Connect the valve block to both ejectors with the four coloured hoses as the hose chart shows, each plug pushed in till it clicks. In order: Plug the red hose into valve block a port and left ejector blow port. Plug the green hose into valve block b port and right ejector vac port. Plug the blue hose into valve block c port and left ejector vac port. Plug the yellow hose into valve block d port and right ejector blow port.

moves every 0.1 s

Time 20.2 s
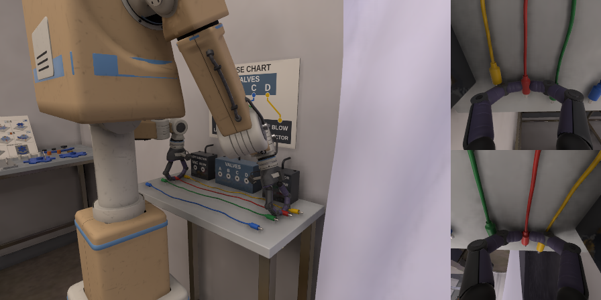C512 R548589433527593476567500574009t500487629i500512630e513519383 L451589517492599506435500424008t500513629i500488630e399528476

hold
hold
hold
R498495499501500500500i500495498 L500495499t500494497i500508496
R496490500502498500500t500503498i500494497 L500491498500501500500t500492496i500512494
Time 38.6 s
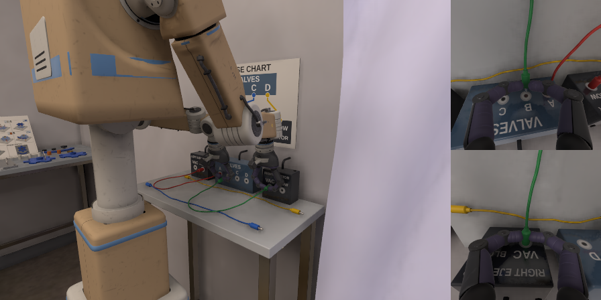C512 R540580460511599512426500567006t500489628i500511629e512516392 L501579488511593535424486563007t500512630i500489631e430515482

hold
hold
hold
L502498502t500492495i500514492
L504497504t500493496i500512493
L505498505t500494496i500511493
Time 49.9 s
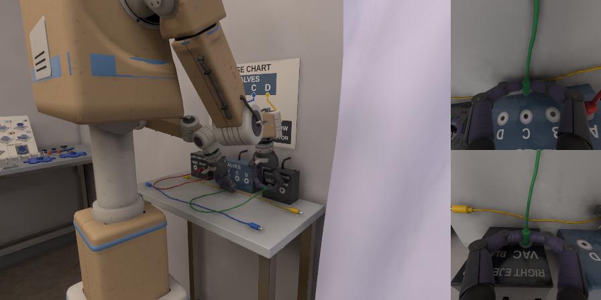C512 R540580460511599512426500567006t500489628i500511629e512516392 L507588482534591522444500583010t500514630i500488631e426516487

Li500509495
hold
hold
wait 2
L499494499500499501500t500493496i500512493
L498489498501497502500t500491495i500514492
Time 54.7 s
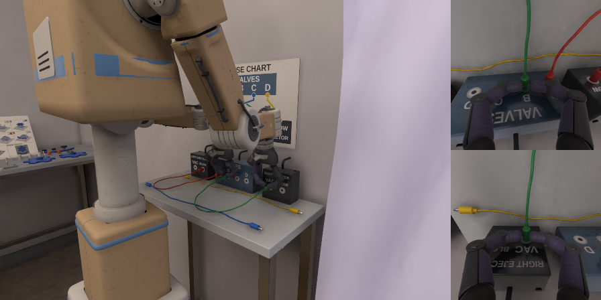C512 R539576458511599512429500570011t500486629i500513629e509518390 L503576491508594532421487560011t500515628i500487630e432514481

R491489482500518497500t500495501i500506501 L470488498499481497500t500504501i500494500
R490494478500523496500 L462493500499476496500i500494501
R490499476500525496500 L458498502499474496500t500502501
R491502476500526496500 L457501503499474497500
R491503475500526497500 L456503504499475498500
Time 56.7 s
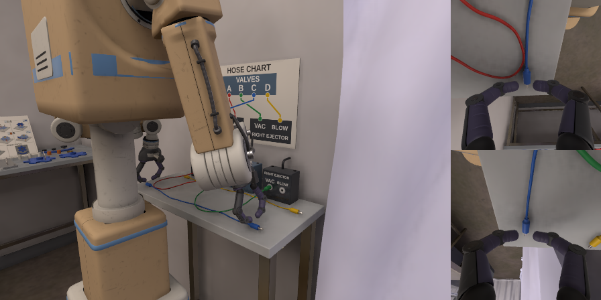C512 R524583412522595480566500575021t500480630i500519630e503527356 L428584498485598513433500425021t500519630i500481630e372526471

R499499499500500500500
hold
hold
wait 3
L500498498
hold
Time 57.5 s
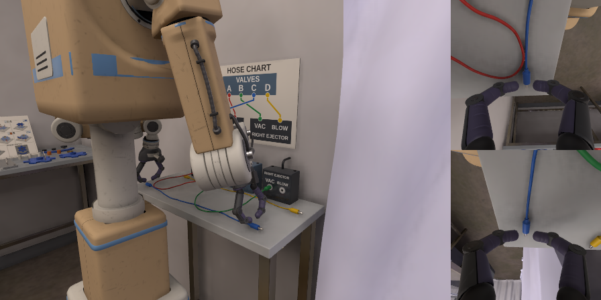C512 R524583412522595480566500575021t500480630i500519630e503527356 L428583497485598513433499425021t500519630i500481630e372526471

hold
hold
R499504500 L500503499500500499500
R499509500500501500500 L500508498500501499500
R499510500 L500509498
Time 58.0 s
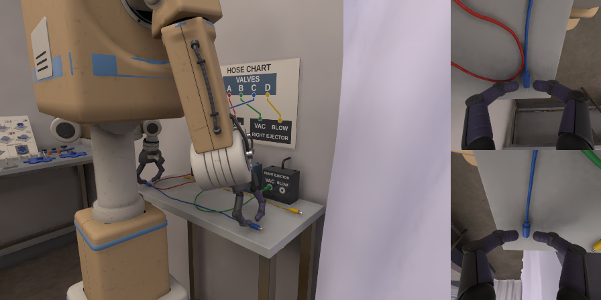C512 R524586412522595480567500574021t500480630i500519630e503527357 L428586497485598513433500426021t500519630i500481630e372526471

R500508500t500506500i500496500 L500508499t500494500i500505500
R500506500 L499506500
R499505499i500496500 L499505499i500505500
R499502499t500503500i500496500 Lt500497500i500505500
Rt500502500i500496500 Li500505500
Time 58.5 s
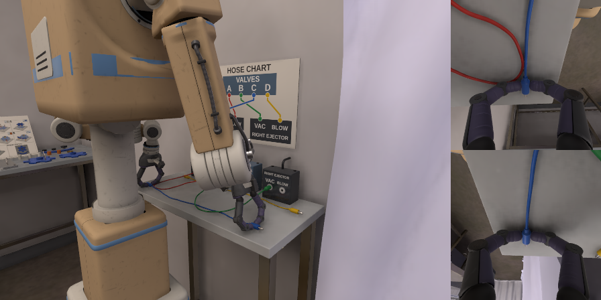C512 R524589412522595480567500574011t500487630i500514630e503527357 L428589497486598513433500426010t500513630i500486631e372526471

Rt500502500i500501500 Lt500501500i500502499
Rt500499499i500498499 Lt500498498i500506497
Rt500501498i500495497 Lt500496497i500509495
Rt500502498i500492496 Lt500495497
Ri500495497
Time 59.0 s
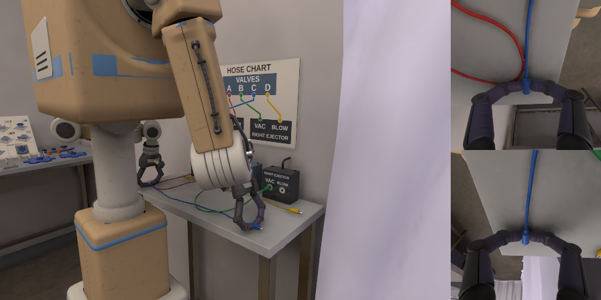C512 R524589412522595480567500574009t500486629i500512629e503527357 L428589497485598513433500426008t500513629i500489630e372526471

Ri500497499 Lt500494497i500509495
R499495500t500503499i500496499 L500495500t500492496i500513493
R498490502501498499500 L501490500500502500500
R496486508503493498500i500495498 L504486501500507500500t500491496
R494485514504487497500t500504499 L507485503500511500500i500513493
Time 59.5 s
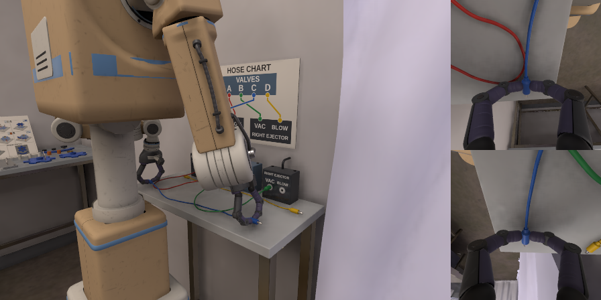C512 R523585415525596484562497579009t500487629i500512630e504527356 L430585498486598514428500430007t500513629i500489630e372526471

R492487523506481496500 L511486506500517500500
R490490530507477496500t500504498i500494497 L515488508500523500500
R489493533508476496500t500505497i500492496 L517491509500525500500
R489495534508475496500t500506497i500491496 L518493509500525500500
R489496534507475497500t500506497i500490495 L519494509500525500500
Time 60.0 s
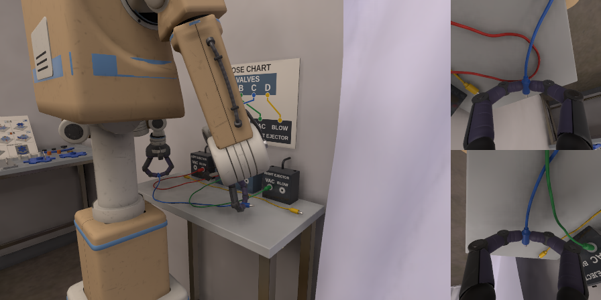C512 R518581432534594509523483596008t500488629i500512630e510525360 L438580502493598518406499466007t500512630i500489630e377527472

R489496535507474498500t500507496i500488494 L520494510500525500500
R489495536507475499500t500508495i500487493 L521494511500524499500
R488495538506475500500 L522494512500524499500
R488494538504476501500i500487493 L522494511500524500500
R489494539503477502500 L522493511500524500500
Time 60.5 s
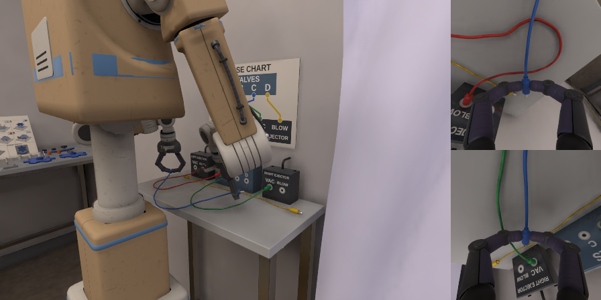C512 R513579451527592530483474595007t500488629i500512630e512523368 L449578508501598519400500505007t500512630i500489630e386528471

R490494539503477503500e490499525 L521494511500523500500
R490493538502476504500e491496529 L520495511500523500500
R491493538501475504500 L520496512500525499500
R493494537501475504500 L520498512500525499500
R498497530501478504500 L516500511500521500500
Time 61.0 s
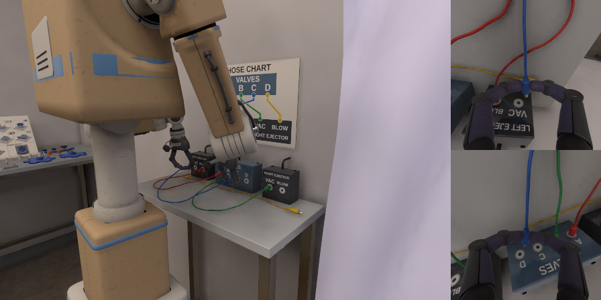C512 R507577473504592540443469577007t500488629i500512630e508521384 L461577516509598515414500551007t500512630i500489630e398528471

R501499525502481503500 L514501510500518500500
R503501517502485502500 L510501508500513500500
R504501509502490501500 L506501505500508500500
R503500503 L502500502501504499500
R501499499501498500500t500505498i500491496
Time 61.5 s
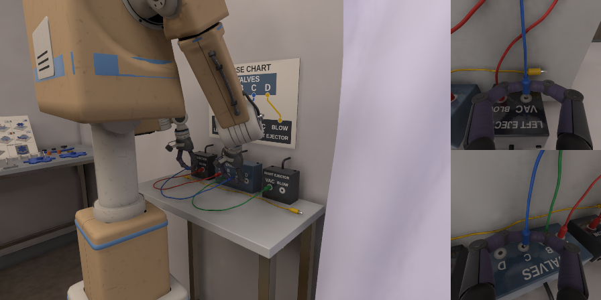C512 R509578480494591542431466564007t500488629i500512630e512515393 L465578519512598513424501565007t500512630i500489630e404527473

Rt500503499i500494498
hold
R500499499i500494497
hold
R501499500 L501499499
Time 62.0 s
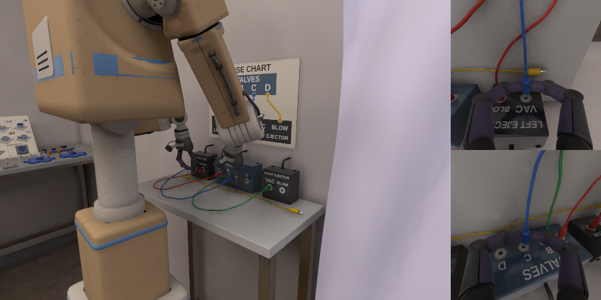C512 R509578480493591542430466563008t500487630i500512631e512515392 L465578519512598513424500565007t500512630i500489630e403527473

R503500500 L502500500
R504501500 L502501501
L502500501
L502500501
R501499500 L501500501
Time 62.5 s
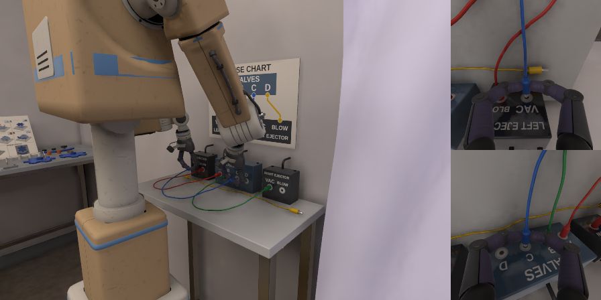C512 R510579481493591542430466563008t500487630i500512631e512515393 L466579520512598513424500565007t500512630i500489630e404527474

R501500501 L501500501
R501500502 L502500502
R502499502 L502499502
R503498502 L503498502
R503498502 L503498502
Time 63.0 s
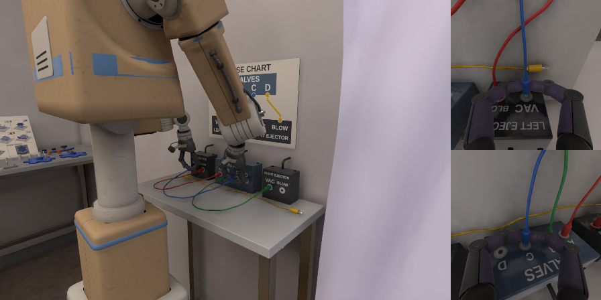C512 R511579482493591542430466563008t500487630i500512630e513514395 L467579521512598513424500565007t500512630i500489630e405527476

Rt500505498i500492496 L503498502500500500500
Rt500506497i500491495
Ri500489494
Rt500507496i500488493
R502498501t500512493i500481488 Lt500487492i500520487
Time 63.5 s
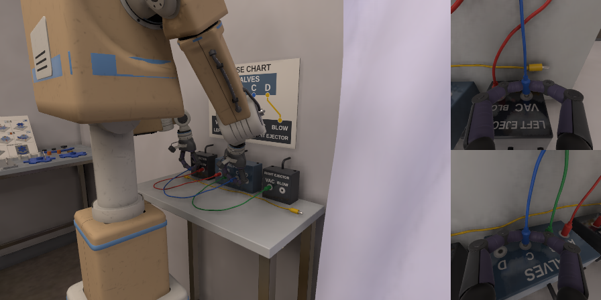C512 R511579482493591542430466563007t500488629i500512630e513513395 L468579521512598513424500565007t500512630i500489630e405526476

R503498502t500517489i500475482 L503498503t500484488i500525481
R505498504i500475481 L505498505
R507498507i500474481 L506498506t500483489i500526481
R507498507 L508497507
R509497508 L509498509
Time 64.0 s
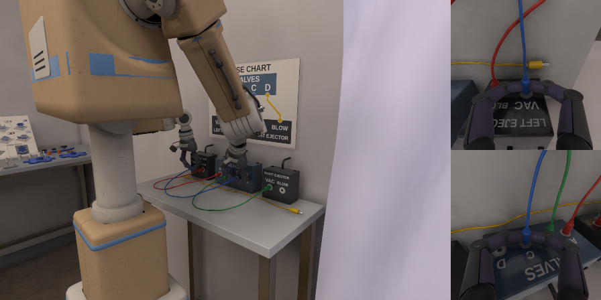C512 R512579483493591542430466563006t500489629i500512630e513512397 L469579523511598513424500565006t500512629i500489630e407526478

R509497509 L509498509
hold
L507498506
hold
hold
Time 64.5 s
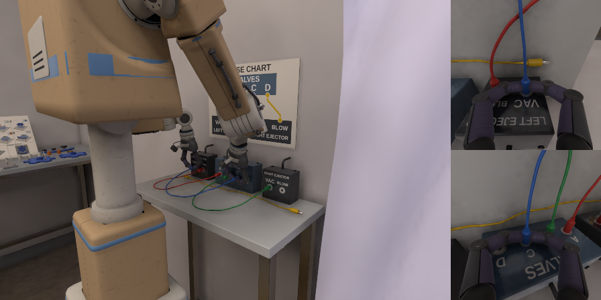C512 R513579484493591542430466563006t500489629i500512630e514510399 L469579523512598513424500565006t500511629i500489630e408525479

R504498503t500508495i500485492 L504498503t500491495i500515492
R502498501t500499500i500499500 L501498501t500500501i500501500
R501498500t500498500i500502500 L501498500t500502500i500499500
Rt500498500 L501499500t500502500i500498500
R501498499 L500498499
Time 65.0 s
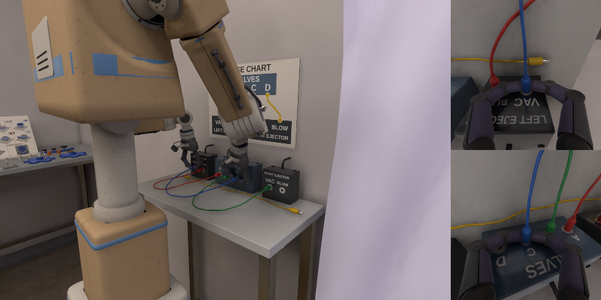C512 R514579485494591542430466563011t500486629i500514630e514511398 L470579524512598513424500565011t500514629i500487630e407526478

R499496497 L498496498
R499492493500501500500 L497492496500499500500t500500499
R500489491500502499500 L496490495500498500500
R502486486501506498500 L495488494499494500500
R505485480502512497500t500494500i500506500 L493487494498489499500t500506501i500494500
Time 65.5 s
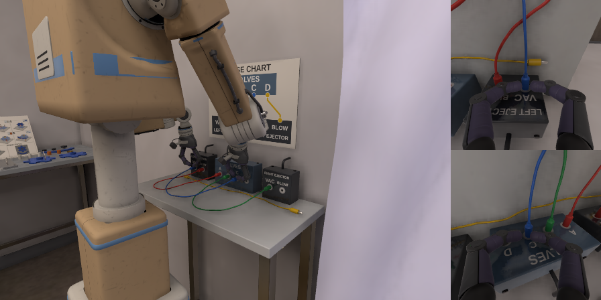C512 R514575481498590543434467567012t500486629i500514630e514514393 L468575522512598513420502560012t500514628i500486630e407526476

R508487473503519496500t500490501i500509500 L490488493497482499500t500509501i500491500
R510491467504525495500t500494501i500505501 L488491491496476498500t500505501i500494500
R510494466504528495500t500487501i500514501 L488494491495474498500t500511500i500488500
R510496466502528496500t500496500i500504500 L488496492495474498500t500504500i500496500
R511498465501529497500t500489503i500515507 L489496493495474499500t500511503i500485506
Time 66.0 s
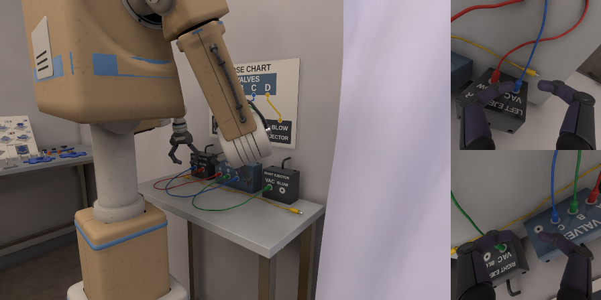C512 R521571464525587542467467588037t500472630i500527631e514521375 L462572518511599510403508521036t500527630i500474631e405527471

R512499465500529499500t500497502i500503502 L489497493495474499500t500503502i500497500
R514498465498528501500t500493505i500513510 L489498493494474499500t500507505i500487510
R516498466497527503500t500493506 L489498494494474499500t500507506
R519498466496526505500t500484512i500515510 L489498493494474499500t500517513i500486511
R522499467495524508500t500490507i500503503 L489498493494474499500t500509508i500496504
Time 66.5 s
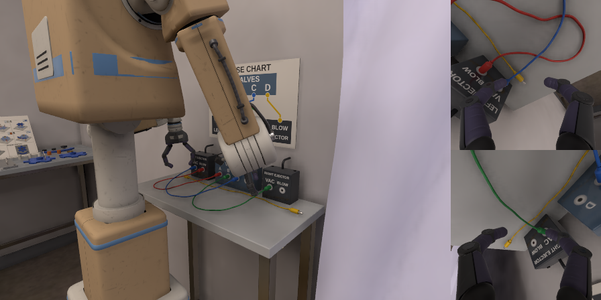C512 R530571446536591523515471594070t500457642i500544644e514523366 L457571515509599504404510473068t500542642i500457643e403528468

R525500467494522511500t500489507i500512505 L489498494493474499500t500513507i500488505
R527501468493520512500t500497502i500499502 L490499494493474500500t500502502i500500502
R529504469492519514500t500491502i500511502 L491501495492474500500t500508502i500489502
R528507472492518515500t500480501i500519501 L492503496492476500500t500511501i500490501
R521511479493517513500t500479500i500522500 L496507499492481500500t500523501i500477501
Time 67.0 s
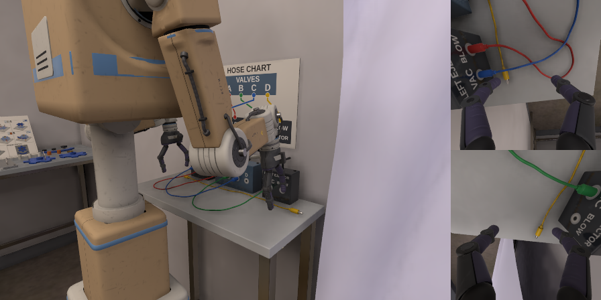C512 R544574430516599501552491585104t500439647i500560647e502526370 L452573512510599494427504432094t500556646i500445647e403528465

R516513486494516510500t500485500 L499512501493486501500i500482500
R509511492496513506500t500493499 L501514501496493501500t500511499
R504508496497510503500t500497500 L500513500
R500504498t500499500i500501500 L499506500
R499501499499502499500t500501500
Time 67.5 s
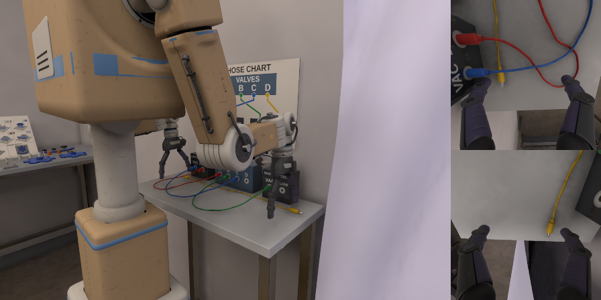C512 R547579427507599493567500574126t500428646i500570646e504525375 L453579513510599490433499425125t500571646i500430647e405528465

R499499499
hold
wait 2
R499499500
R499499501 L499499499
hold
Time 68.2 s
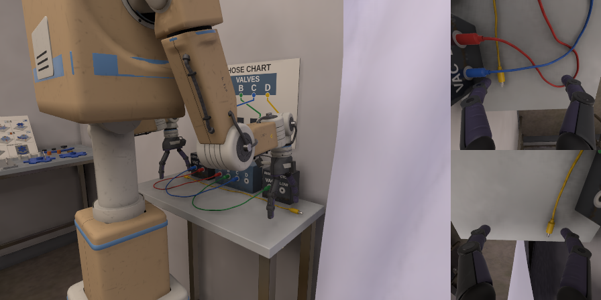C512 R547579427508599493567500574125t500429646i500570647e505524375 L453579513510599490433500426125t500571646i500430647e405528465

hold
hold
R499504499501500501500 L500504500499500499500
R498509499501499501500 L500509501
R498510500 L500510500500500499500
R499507500 L499508499
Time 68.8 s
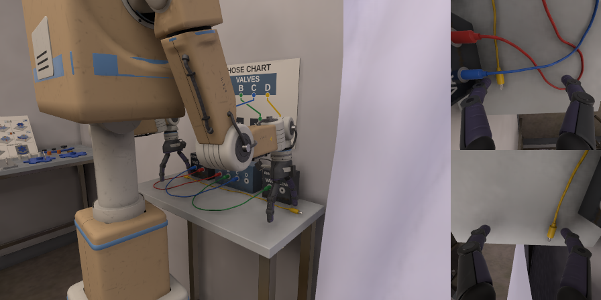C512 R547582427507600493567500575125t500429646i500570647e504525375 L453581513511599489433499426125t500571646i500430647e406527465

R498505498 L498505498
R497503496t500504500i500496500 L496503497t500496500i500504500
R495501494t500508502i500488503 L493501493t500492502i500511503
R493499492t500504500i500496500 L490499489t500495500i500504500
R491499491t500503500i500496500 L488498487t500497500i500503500
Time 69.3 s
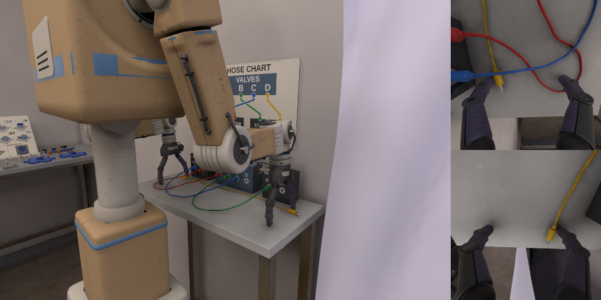C512 R545584426507600494567500575111t500435647i500563648e503525373 L450584511512599490433500425112t500565647i500436648e404528461

R492498491t500507499i500494499 L489499487t500493499i500506498
R492499491t500503501i500493501 L489499488t500497501i500507501
R493498492t500513502i500479502 L490498489t500487502i500521502
R498493498t500523501i500464499 L496493496t500476501i500537499
R503487503t500527499i500460496 L503487503501500501500t500473499i500540496
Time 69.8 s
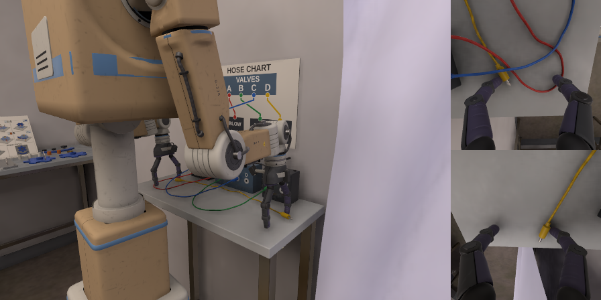C512 R542584422507600494567500575090t500444648i500551649e500527369 L446583506512599490433500426090t500556648i500449649e400528456

R506485506498501498500t500528495i500463490 L506486506504500504500t500502498i500495498
R506488506496501496500t500490498i500513498 L507488505507499508500t500515499i500492498
R506493505495501495500t500486499i500521501 L507494504508499510500t500505500i500503497
R505499504495501495500t500485501i500518503 L506500503509499510500t500496499i500498493
R506502504495501494500t500498499i500505499 L506503503509500510500t500490495i500498497
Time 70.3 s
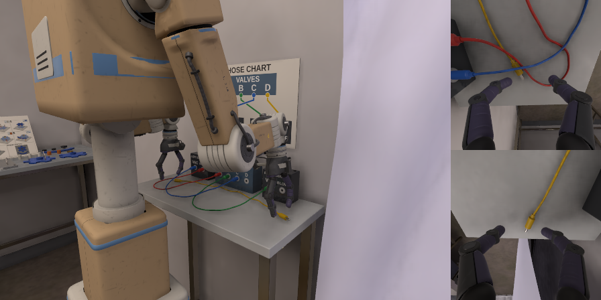C512 R545579425513598487568500574065t500454646i500536646e506525372 L449579509498600502434500425060t500546647i500470644e395528469

R506504504495501494500t500505495i500502493 L507504503509500511500t500492499i500503497
R506505504495500495500t500510490 L507504503509499511500t500499497i500498494
R506505504495500495500t500508491i500496487 L507505504509499510500t500496493i500505488
R506505504496501495500t500510489i500498493 L507505503509500509500t500492487i500497494
R505505504496501495500i500497493 L506505503508500509500t500490488i500500494
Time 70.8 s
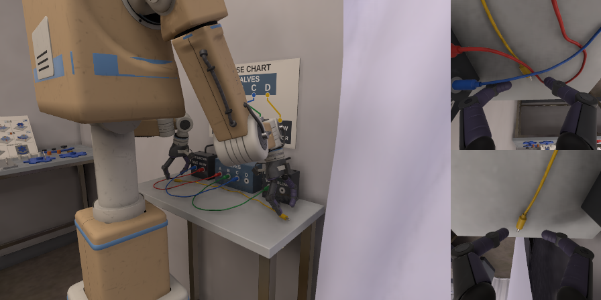C512 R549582427523595478569501573051t500465635i500533634e513521377 L453582512478596519435500424051t500537638i500469633e399525484

R503502502t500504496i500501500 L503503502505499506500t500492495i500501499
R501500500499500498500t500503504i500492498 Lt500493503i500512496
Rt500493506i500497498 Lt500488500i500522489
Rt500497500 Lt500486493i500526486
Rt500501496i500498498 L500498499500501500500t500505497i500491502
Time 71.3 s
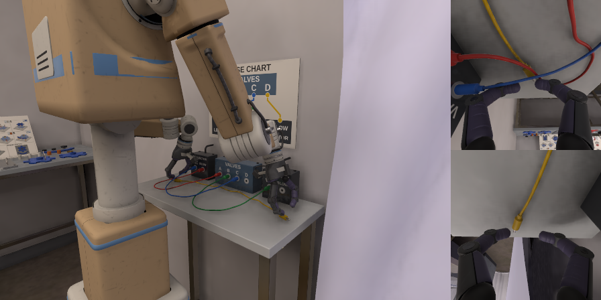C512 R551583428526593475569500572047t500465636i500529631e514520378 L453583512473593523436500424015t500520632i500488623e403524486

Rt500504495i500501500 Lt500511498
Rt500503497
R499498499 L499499499
R499498499 Lt500501501i500494501
Li500495500
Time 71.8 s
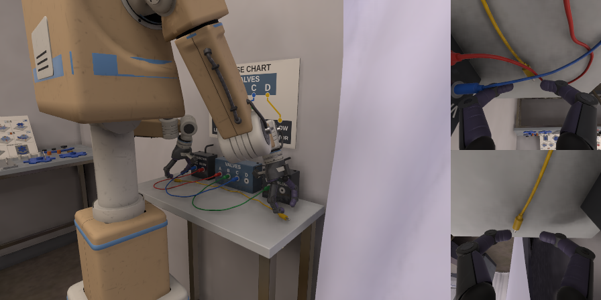C512 R550583428526593475569500572043t500470630i500529631e514520378 L453583512473593523435500424042t500531630i500473630e402524486

Lt500499500i500495501
Lt500500499
R497500498500506500500t500507500i500489500 L499498502500496500500t500493499i500509500
R492501497500517500500 L495498508500489500500i500510500
R491501496500519500500i500495500 L490498514500483501500i500505500
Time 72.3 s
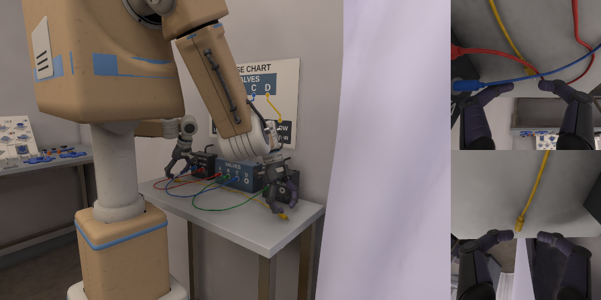C512 R549583427523593473576500565032t500475630i500523631e514520380 L452583514472593521441500419033t500526630i500476631e403524486

R494500497500511500500t500503500i500496500 L487499517500480501500t500497500i500505500
L487501515500481501500
Rt500502500 L489504511500483500500t500498500
Rt500503500 L492507507500488500500t500497500
Rt500500499i500497499 L495509503501494500500t500499500
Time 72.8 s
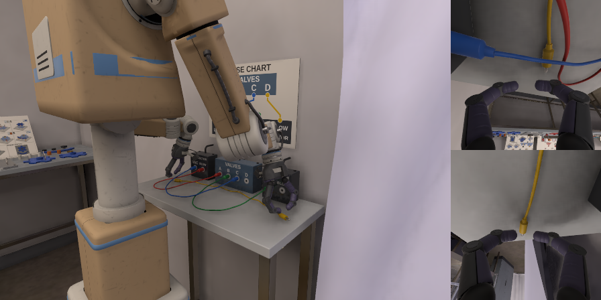C512 R548584427521593470582500557024t500478630i500519631e513520380 L447585521466593510468499405025t500522630i500481631e405523488

Rt500502498i500494497 L496507497t500500499i500504498
Rt500500499i500499499 L496504490t500498500i500501500
Rt500502501i500502501 L496501485t500498500i500503499
L497500482i500498501
R498499499500503500500t500501501 L502499482
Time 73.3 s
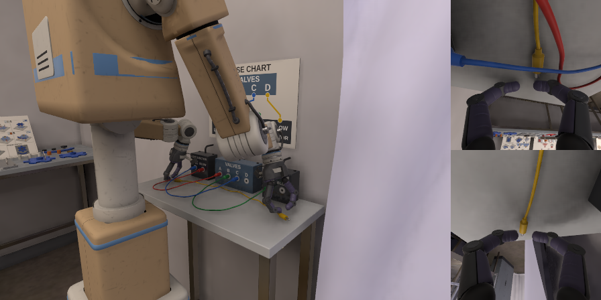C512 R548584427521593470582500557021t500480630i500518630e513520380 L445588516466593511470500405020t500520630i500483630e402525486

R496500498500508500500 L507499485
R496502498500508500500 L511499490
R498505499 L514499493
R499507499 L515499494
R499506499 L515498495
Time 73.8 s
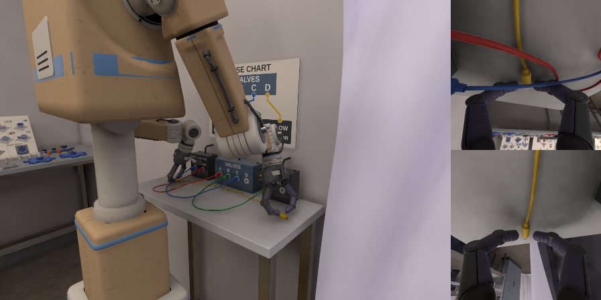C512 R547586427518593469587500550021t500481630i500519631e512520382 L451588511465593511470500405022t500520630i500481631e407524484

R499506499t500505500i500495500 L512499495t500495500i500505500
R499505499 L505500497
R499503499t500505500i500495500 L500500499i500505500
Rt500503500i500495500 Lt500497500i500505500
Rt500502500i500495500 Li500505500
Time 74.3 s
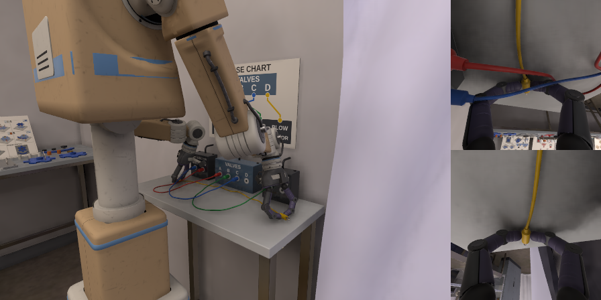C512 R547589426518593469587500550012t500486630i500514630e512520382 L454588510465593511470500405013t500515630i500486631e410523484

Rt500498500i500499500 Lt500497500i500505500
Rt500500499i500497498 Lt500500499i500503498
Rt500502497i500494496 Lt500497498i500506497
Rt500504497 Lt500495497i500510495
R499496500t500504498i500494497 L499497499t500492496i500513493
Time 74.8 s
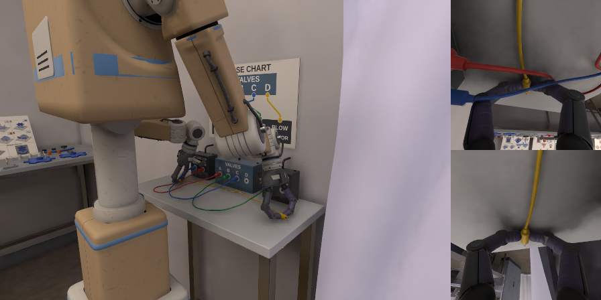C512 R547589426518593469587500550009t500486629i500512629e512520382 L455588510465593511470500405009t500514630i500489631e410523484

R499491500500498500500t500502500i500497499 L499492499500501500500t500491495i500514492
R498487502501494501500t500503500i500495499 L498486499500505499500
R495484504501487501500i500495498 L497482499500511498500t500491495
R492484508501479502500t500504499i500494498 L496482499500519497500
R491485512501472502500 L497483498500526497500
